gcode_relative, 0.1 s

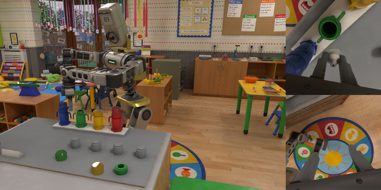R 348 -200 222, 0 0 -100, 50 -86 0, 65. L 458 123 148, 1 0 -100, 31 95 0, 25. Base. Camera 857 1361 571, -57 -77 -27, -80 59 0

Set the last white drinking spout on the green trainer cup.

T2 G91 G1 X-15.0 Y-1.4 Z0.3 A0.0 B0.0 C0.0 S20.5
